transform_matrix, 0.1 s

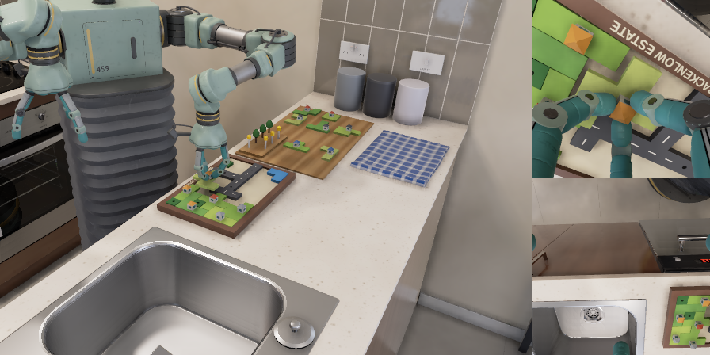R 424 -224 233, 0 0 -100, 0 100 0, 142, tips 0 -82 147, 71 41 147, -71 41 147. L 472 121 58, 0 0 -100, -100 -6 0, 14, tips 0 17 146, 12 -7 145, -13 -7 145. Base. Camera 1512 -333 694, -74 45 -49, 50 87 5
right matrix: -1.000 0.000 -0.002 0.424 0.000 1.000 0.001 -0.224 0.002 0.001 -1.000 0.233; gripper: 0.142; thumb: 0.000 -0.082 0.147; index: 0.071 0.041 0.147; middle: -0.071 0.041 0.147
left matrix: 0.064 -0.998 -0.004 0.472 -0.998 -0.064 -0.001 0.121 0.001 0.004 -1.000 0.058; gripper: 0.014; thumb: 0.000 0.017 0.146; index: 0.012 -0.007 0.145; middle: -0.013 -0.007 0.145
base: 0.000 0.000 0.000

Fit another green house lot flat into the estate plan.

right matrix: -1.000 0.000 -0.002 0.424 0.000 1.000 -0.001 -0.224 0.002 -0.001 -1.000 0.233
left matrix: 0.029 -1.000 -0.001 0.473 -1.000 -0.029 0.003 0.116 -0.003 0.001 -1.000 0.049; gripper: 0.000; thumb: 0.000 0.013 0.144; index: 0.010 -0.006 0.144; middle: -0.008 -0.002 0.143
